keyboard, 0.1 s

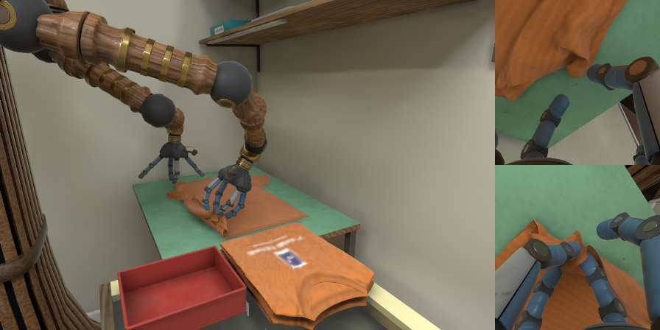R -121 472 1050, -52 82 -25, -46 -2 89, 2, tips 0 -8 178, 45 0 179, 0 14 179, -45 0 179. L -370 467 1414, -12 99 -6, 43 0 -90, 40, tips 0 30 179, 144 0 159, 0 -29 178, -146 0 158. Base. Camera 1377, -1 28 96, 100 3 0

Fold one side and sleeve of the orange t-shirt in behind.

R> x2 L> a4 f3 s3 i1 l1 index 1 0 -1
